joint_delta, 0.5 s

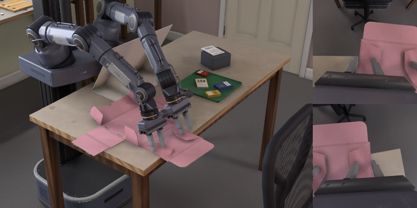R joints 0 79 -4 44 -27 39 16, 733 -188 825, 34 -4 -94, -2 -100 3, 40. L joints -20 90 -11 37 -31 37 39, 733 -14 826, 47 3 -88, 1 -100 -3, 40. Torso joints 586. Base. Camera 1762 -1329 1897, -58 64 -50, 74 67 0

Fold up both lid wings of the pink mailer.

R501418509537509541473501 L495397505586505511477501 B500500500
